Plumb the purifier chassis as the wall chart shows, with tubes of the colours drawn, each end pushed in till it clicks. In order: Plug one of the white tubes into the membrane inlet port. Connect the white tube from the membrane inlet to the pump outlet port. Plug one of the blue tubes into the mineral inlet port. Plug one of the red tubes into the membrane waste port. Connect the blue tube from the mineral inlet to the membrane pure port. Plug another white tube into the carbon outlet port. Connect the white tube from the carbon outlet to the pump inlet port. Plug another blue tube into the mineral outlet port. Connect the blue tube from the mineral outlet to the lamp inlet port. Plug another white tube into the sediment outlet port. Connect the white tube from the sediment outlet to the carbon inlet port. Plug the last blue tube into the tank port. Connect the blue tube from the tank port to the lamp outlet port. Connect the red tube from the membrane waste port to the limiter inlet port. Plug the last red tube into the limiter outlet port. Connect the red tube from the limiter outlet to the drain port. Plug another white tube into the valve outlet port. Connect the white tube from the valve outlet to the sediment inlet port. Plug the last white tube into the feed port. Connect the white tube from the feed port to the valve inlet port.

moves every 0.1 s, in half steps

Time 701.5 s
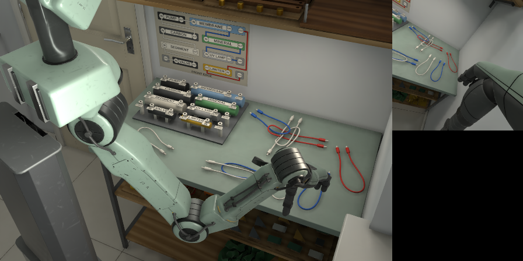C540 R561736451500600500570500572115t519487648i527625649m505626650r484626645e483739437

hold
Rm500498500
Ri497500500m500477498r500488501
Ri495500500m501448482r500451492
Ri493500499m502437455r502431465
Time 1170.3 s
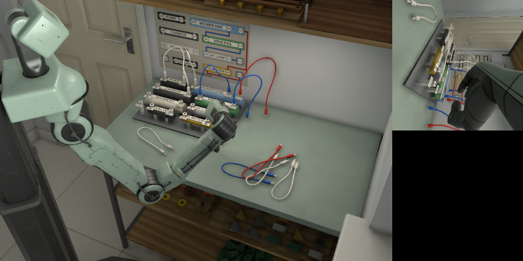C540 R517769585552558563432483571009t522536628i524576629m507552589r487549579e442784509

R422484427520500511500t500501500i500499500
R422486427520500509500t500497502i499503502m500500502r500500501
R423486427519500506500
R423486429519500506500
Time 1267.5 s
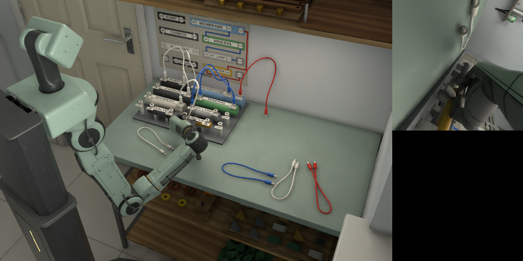C540 R477797620533524591406504533000t523544627i524572630m508552590r487549580e420805514

Rt499501502i501495500
Rt499501502i500499500
hold
R507502511t500501502
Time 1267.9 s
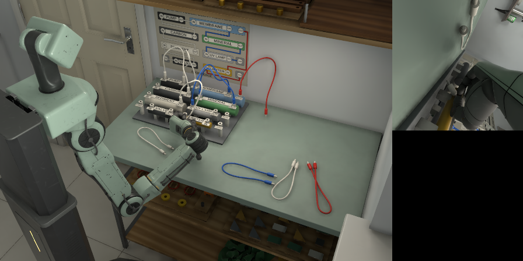C540 R478797620533525591406504533000t523546627i524572630m508552590r487549580e420805515

Rt500501502
R505502510i500499500
R502502505t500501502
R500502500i500499500
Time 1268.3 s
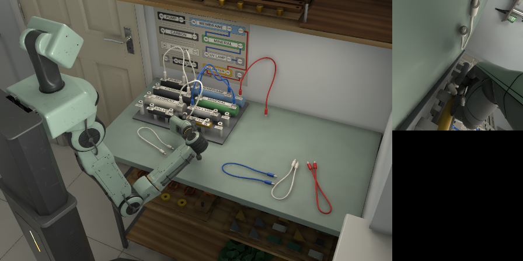C540 R478797620533524591406504533000t523547628i524573631m508552590r487549580e420805514

R497500490t500502502
R492498480t500502501
R489490475t500504500
R489480477t500504500
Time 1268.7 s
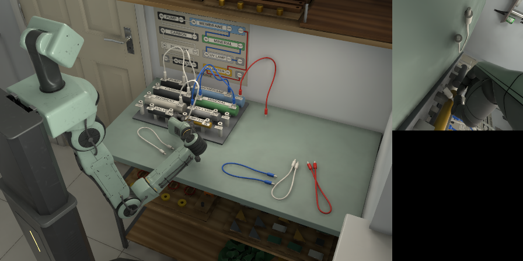C540 R476795616533524591406504533000t523550629i524572631m508552590r487549580e418806513

R491470482t500504500
R494460487t500499500i500499500
R496456492t501507495i502490496m500500498r500500498
R498458495t503516489i504482490m500500496r500500496
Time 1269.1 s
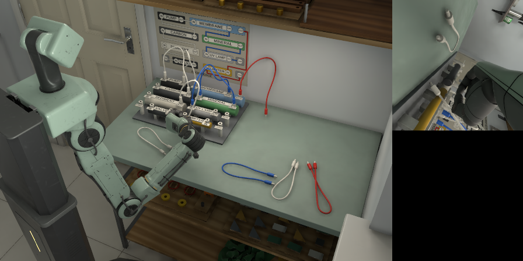C540 R475787613533525591406504533000t523553627i525568630m508552588r487549578e419806513

R499474497t504521485i505479487
Rt503517489i504483490m500500496r500500496
Rt502511493i503489494m500500496r500500497
Rt501507495i502493496m500500496r500500497
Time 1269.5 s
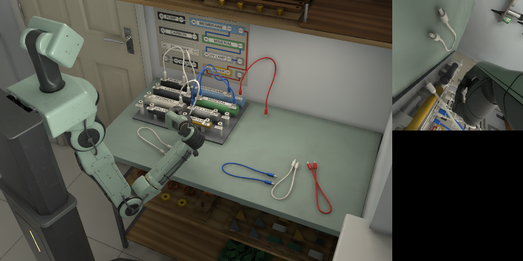C540 R474785613533524591406504533000t523554627i527567629m508552583r487549574e420805513

Rt501504497i501496498m500500497r500500497
Rt500498499i499500499m500500501r500501500
Rt499487501i498506501m500500505r500500505
Rt499481502i498511502m500500508r500499507
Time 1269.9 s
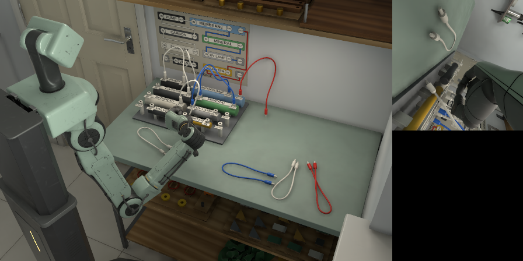C540 R474785613533524591406504533000t522546627i526571629m508552585r487549575e420805513

Ri498510502r500499506
Ri499505501r500500503
Rt500498500
Ri499499500
Rt500501500
hold
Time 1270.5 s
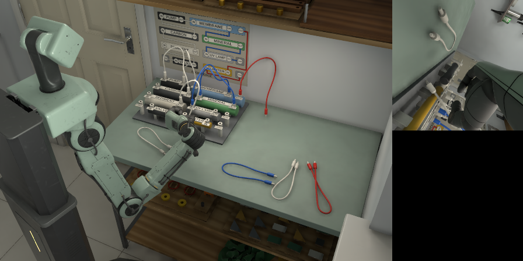C540 R474785613533524591406504533011t522535628i523578631m508552589r487548580e420805513

hold
R512504515499506510500
R521506531499510521500t500501500
R524508536499510521500
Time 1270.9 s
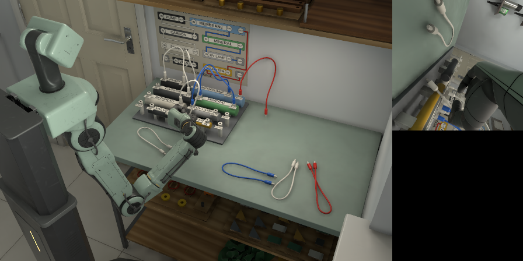C540 R478786617535528589407495537010t522536628i523577631m508552589r487548580e422805515

R524508534499510516500
R519506530
R515504524
R509502511
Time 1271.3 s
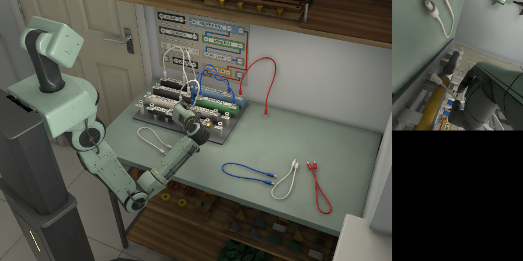C540 R482787623536531588409490541010t522536628i523577631m508552589r487548580e425804518

R503502503
hold
hold
R501500503i500499500
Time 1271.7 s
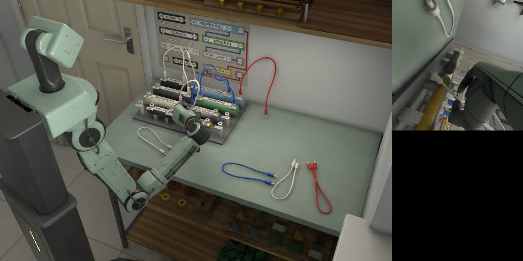C540 R482788623536531588409490541010t522536628i523577631m508552589r487548580e425804518

R504500506t500504500i500495500
hold
Ri501495500
Ri501495500
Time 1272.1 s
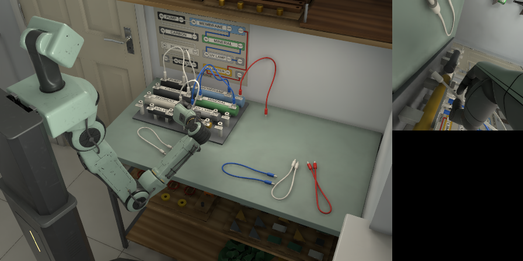C540 R482788624536531588409490541003t522540628i524572631m508552589r487548580e426804519

Rt500501500i501495500
Rt500502500i500495499
Rt500503500i500494499
R496500492t500504500
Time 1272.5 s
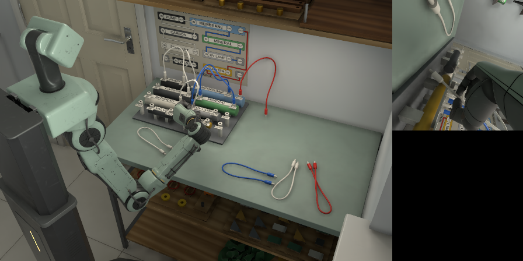C540 R482788624536531588409490541000t522542629i525566631m508552589r487548580e426804518

R491500484t500504500i500495500
R484502480t501505500i501495499
R479502480t501506499i501494498
R475504487t501505497i501495497
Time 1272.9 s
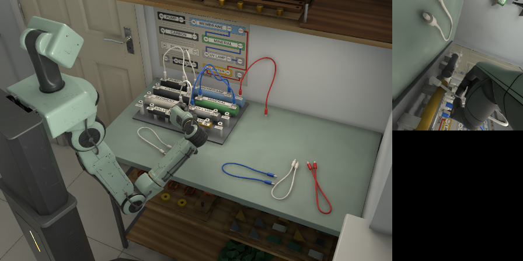C540 R479787620536530588409490541000t521543630i525564632m508552589r487548580e423805516

R474506495t503515492i503486491m500500497r500500497
R478504503t504523486i505479485m500500496r500500496
R483506507t504525484i505477483m500500496
Rt504524485m500500496r500500497
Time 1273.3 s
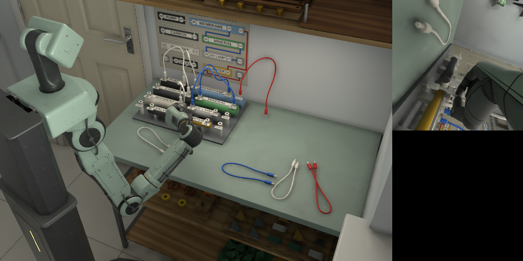C540 R474787620536531588409490541000t522545628i525563630m508552585r487548576e419805514

R497504503i505478484m500500496r500500497
Ri505478485m500500496r500500497
Rm500500496r500501497
Rm500500496r500501497
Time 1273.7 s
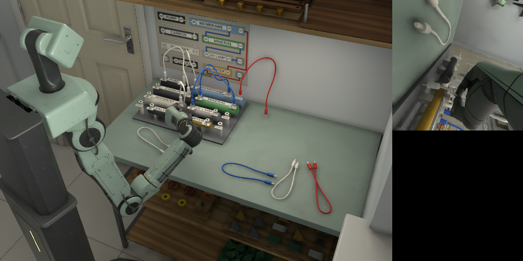C540 R474787620536531588409490541000t522546628i525563630m508552580r487549572e419805514

R499500502499500502500m500500497r500501497
R497494501m500501497r500501497
R497494501
R497496501m500501499r500501498
